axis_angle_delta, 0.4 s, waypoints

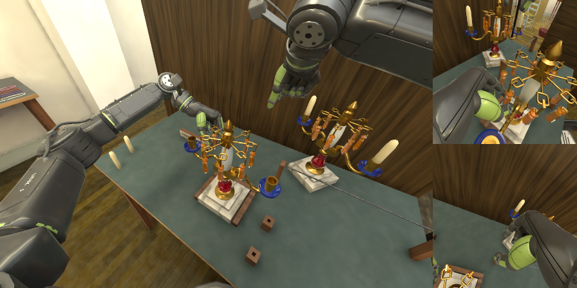R 518 -52 370, 13 22 -97, 87 -50 0, 19, tips 15 23 124, 15 71 126, 6 43 74, -10 40 66, -22 39 59. L 483 104 230, -61 -33 -71, -50 87 2, 3, tips 15 -34 124, 16 -59 125, 7 -45 62, -10 -43 56, -22 -42 51. Base. Head 12 42. Camera 105 18 570, 73 15 -67, 21 -98 0

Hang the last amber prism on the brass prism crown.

right position: 0.0 0.0 0.0; rotation: -0.14 -0.99 -0.05 0.1; gripper: 1.9; thumb: 0.0 0.0 0.0; index: 0.0 0.0 0.0; middle: 0.0 0.0 0.0; ring: 0.0 0.0 -0.1; little: 0.0 0.0 -0.1
left position: 0.0 0.0 -0.4; rotation: -0.15 -0.66 0.74 0.1; gripper: 0.0; thumb: 0.1 -1.2 -0.4; index: 0.2 1.2 -0.4; middle: 0.0 0.0 0.0; ring: 0.0 0.0 0.0; little: 0.0 0.0 0.0
base: 0.0 0.0 0.0
